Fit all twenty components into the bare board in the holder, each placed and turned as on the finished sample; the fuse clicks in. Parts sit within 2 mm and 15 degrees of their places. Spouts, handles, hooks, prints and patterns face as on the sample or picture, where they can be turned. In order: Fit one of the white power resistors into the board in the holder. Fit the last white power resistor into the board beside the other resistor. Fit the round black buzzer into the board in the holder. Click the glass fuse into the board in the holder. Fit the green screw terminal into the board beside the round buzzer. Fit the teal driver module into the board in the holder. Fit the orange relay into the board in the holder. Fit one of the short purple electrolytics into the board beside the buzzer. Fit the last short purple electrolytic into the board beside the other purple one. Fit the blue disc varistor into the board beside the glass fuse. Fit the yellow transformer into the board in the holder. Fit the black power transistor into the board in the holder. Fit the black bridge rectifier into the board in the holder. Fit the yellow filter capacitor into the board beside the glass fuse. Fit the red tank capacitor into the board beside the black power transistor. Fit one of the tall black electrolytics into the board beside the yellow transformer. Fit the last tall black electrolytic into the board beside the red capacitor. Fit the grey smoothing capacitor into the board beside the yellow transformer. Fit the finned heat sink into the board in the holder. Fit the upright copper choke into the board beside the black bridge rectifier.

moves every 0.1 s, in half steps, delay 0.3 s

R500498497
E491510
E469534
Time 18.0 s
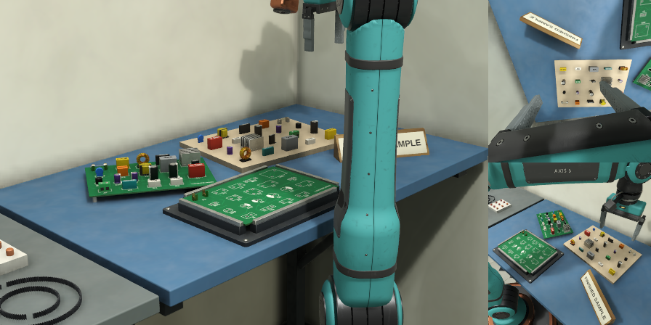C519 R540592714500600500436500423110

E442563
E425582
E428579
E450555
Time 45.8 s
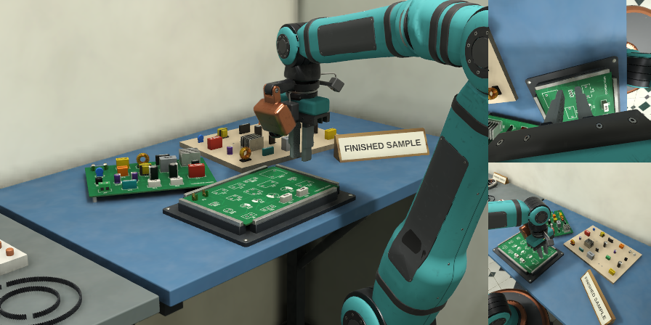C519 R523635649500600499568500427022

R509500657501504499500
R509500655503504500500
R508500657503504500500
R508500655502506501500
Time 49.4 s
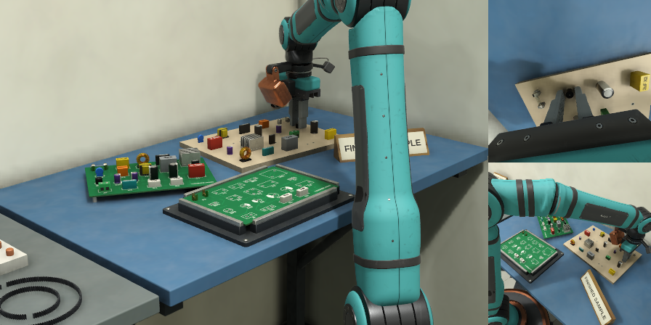C519 R527648742500600500561500421022

hold
R500498497500500500496
R500498497500500500504
hold
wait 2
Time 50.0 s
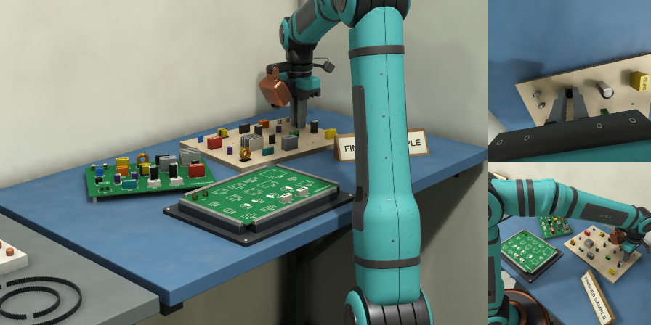C519 R527648742500600500561500421013

R500490497
R500480497
R500462497
R501446496
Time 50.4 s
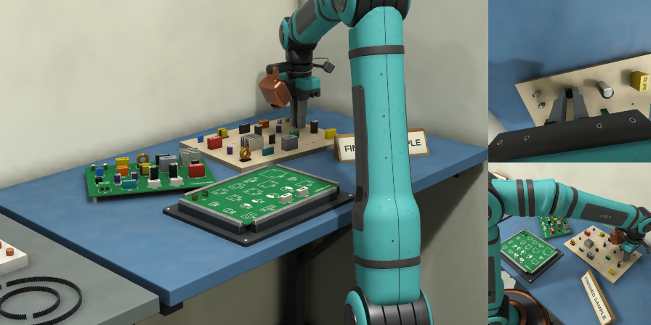C519 R527648742500600500561500421013

R497436480
R491434460
R479446426500498500500
R471464397
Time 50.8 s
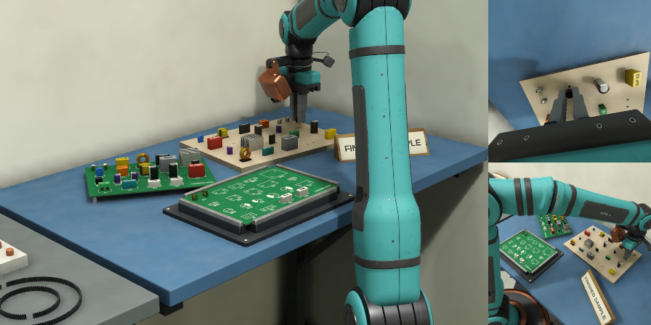C519 R527642742500600500561500421013

R464482373500496500500
R460490360500496500500
R460496354500496500500
R459496349499496502500
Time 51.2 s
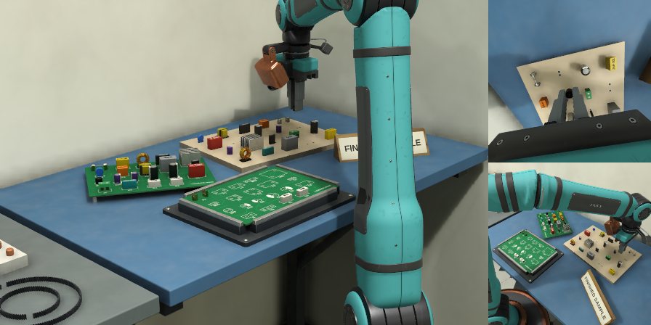C519 R524634729500600500562500421013

R460498349499496502500
R458498349499496502500
R458498350
R459498350499496502500
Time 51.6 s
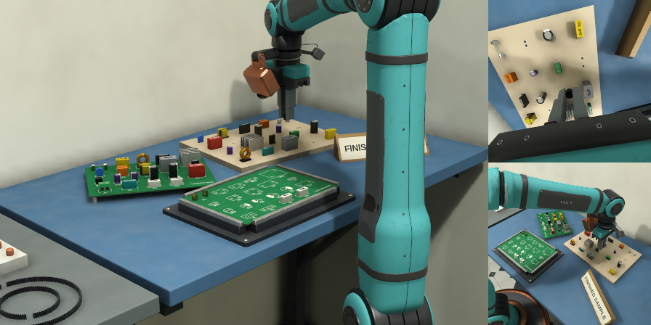C519 R517633704500600500564500423013

R460498350499496502500
R459498351499496502500
R457498351499496502500
R458496351499496502500
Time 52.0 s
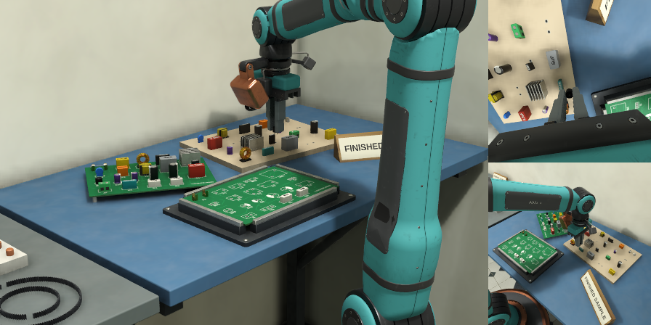C519 R510633682500600501565500424013

R459496351499496501500
R460498351497496500500
R461498353497496500500
R460498357499496501500
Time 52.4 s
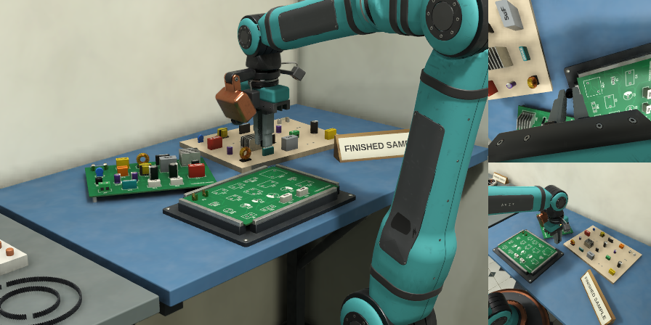C519 R502633653500600501567500426013

R461500360499496501500
R462502365
R463508371
R465514375496496501500
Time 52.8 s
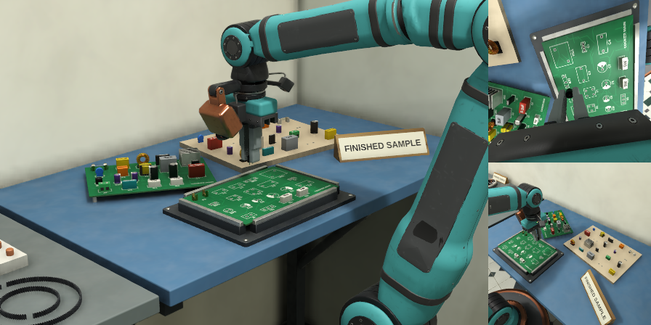C519 R495633629501600501569500427013

R468518389
R475520411
R483516441499498501500
hold
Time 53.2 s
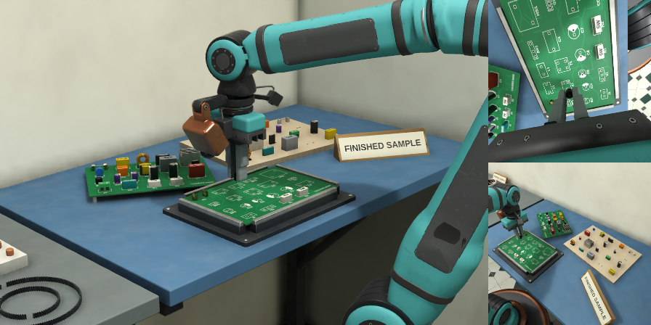C519 R489635607500600501570500429013

hold
hold
hold
hold
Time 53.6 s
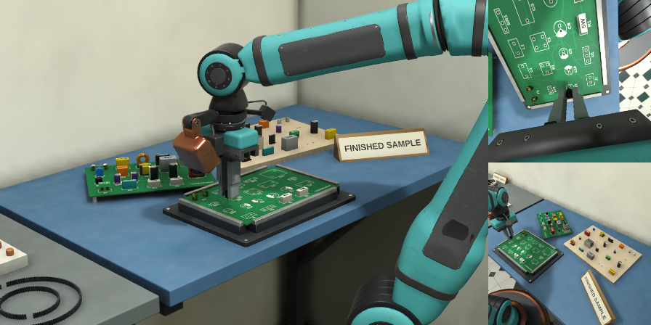C519 R486638597500600500571500430013

hold
hold
R500500500
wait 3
R500508500
R500516500
R500522500
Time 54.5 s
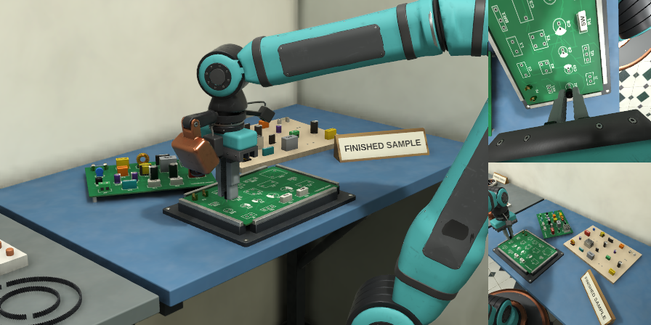C519 R486638597500600500571500430013

R501522499
R501518499
R501514499
R499512499
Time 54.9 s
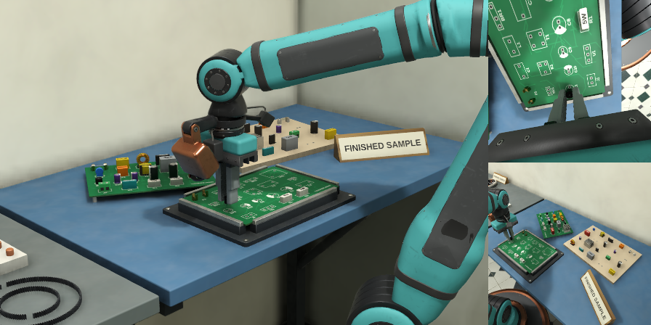C519 R486641597500600500571500430013

R500508500
R500504500
R501502499
hold
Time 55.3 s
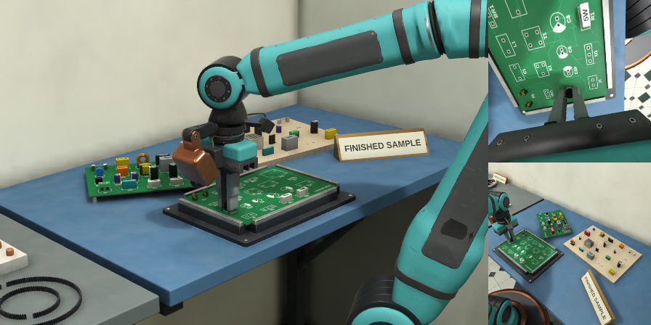C519 R486644597500600500571500430013

hold
R501500499500500500510
R501500499500500500506
hold
hold
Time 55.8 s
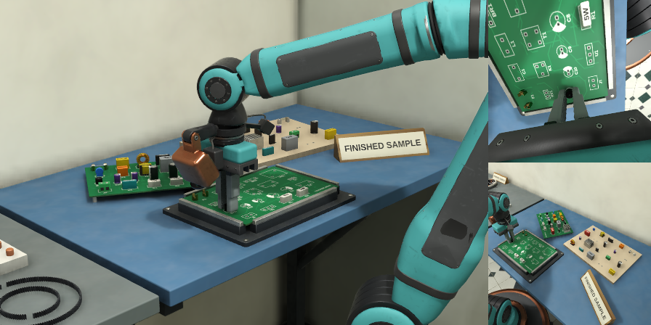C519 R486644597500600500571500430023

R500498500
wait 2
R501474499
R501452501500502500500
R506448517500506500500
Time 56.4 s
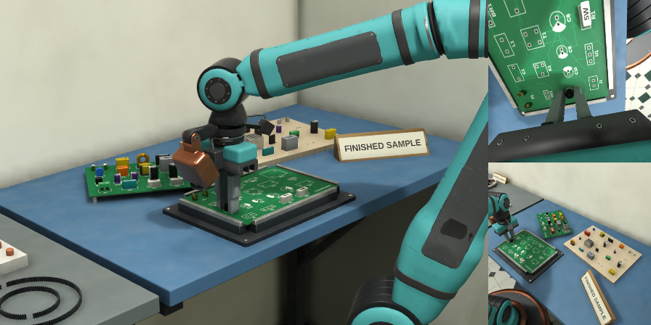C519 R486644597500600500571500430019

R508464540500514500525
R516480572500522500500
R520488599500532500500
R524492617501536498500
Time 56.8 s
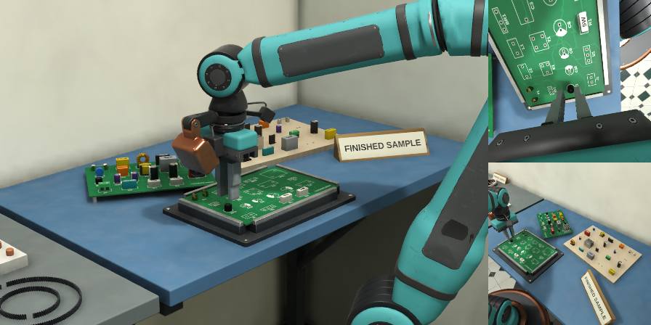C519 R487637600500600500569500427032

R527496626501540498500
R530498634501542498500
R531498642503544499500
R533498650503546499500
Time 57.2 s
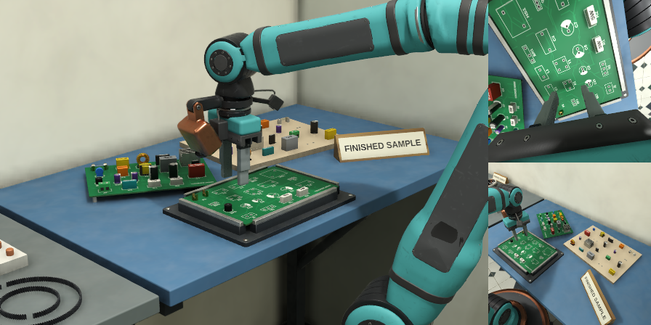C519 R490636618500600499553499415044

R534500656503548499500
R536500661503550499500
R536500661502550499500
R537498661502550498500
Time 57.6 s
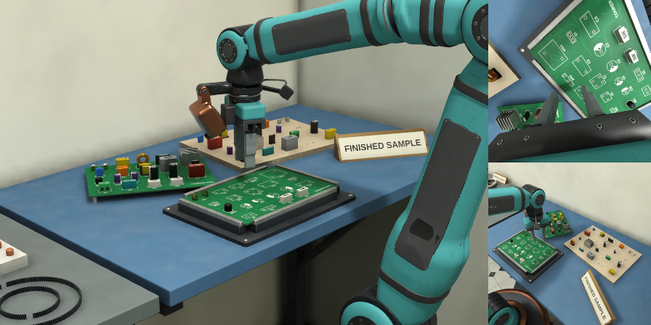C519 R495635643499600499528499404044

R536498660502550498500
R536498661502550498500
R536500662502550498500
R536500661502550498500
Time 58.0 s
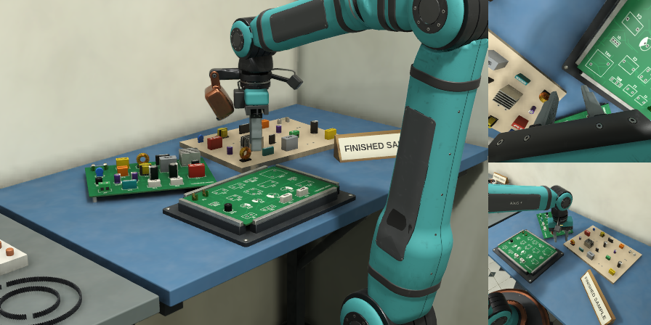C519 R501636670499600499499499400044

R534500661502550500500
R534498660502550500500
R534498659502550499500
R535500661502550499500
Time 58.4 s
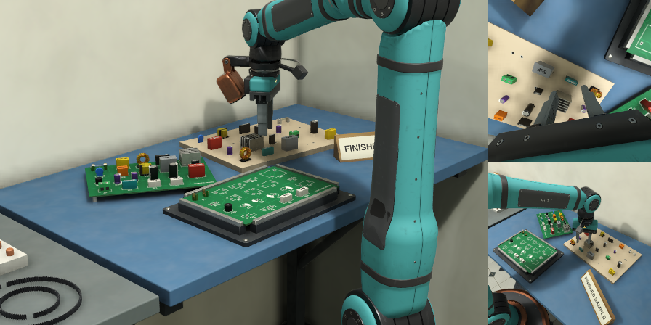C519 R507636698500600499469499405044

R534502659504550498500
R533506657503548498500
R531510649502546499500
R527514632502542499500
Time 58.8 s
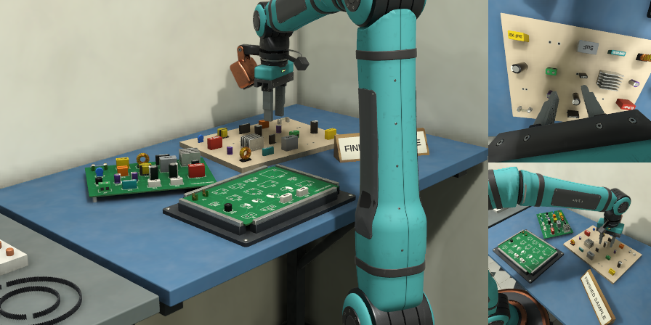C519 R513636726499600499443499418044

R522516603501534499500
R513514568501522499500
R507508535
hold
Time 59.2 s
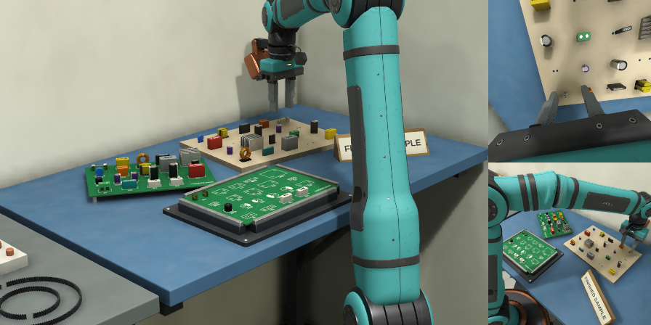C519 R518638749500600499424499435044

hold
hold
hold
hold
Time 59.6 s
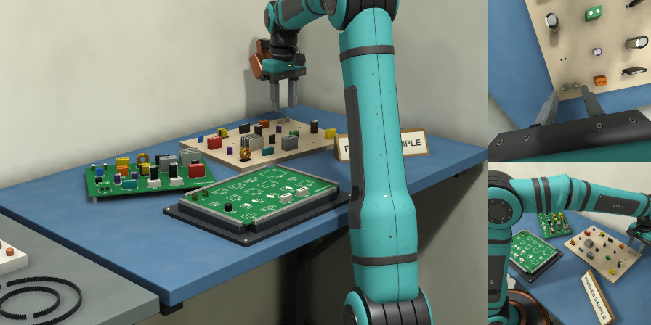C519 R519640754500600500421500439044

hold
R500496497
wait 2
R500506497
R501516496
R501524496
R500524497
R500520497
R500514497
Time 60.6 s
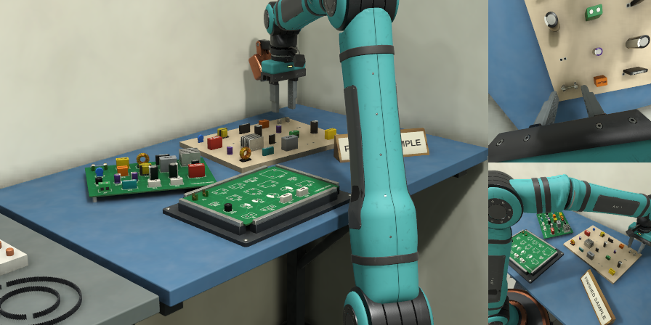C519 R519642754500600500421500439044

R500510497
hold
R501502498
hold
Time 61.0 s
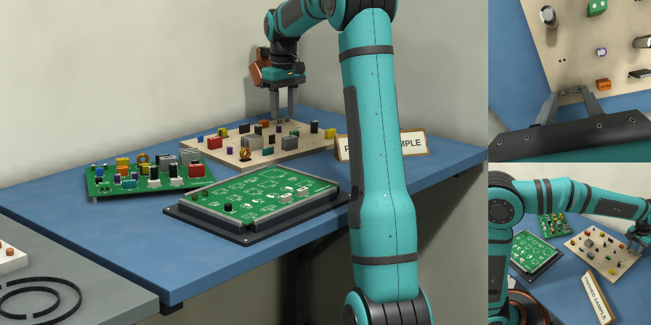C519 R519645754500600500421500439044

hold
hold
R500498497500502500483
hold
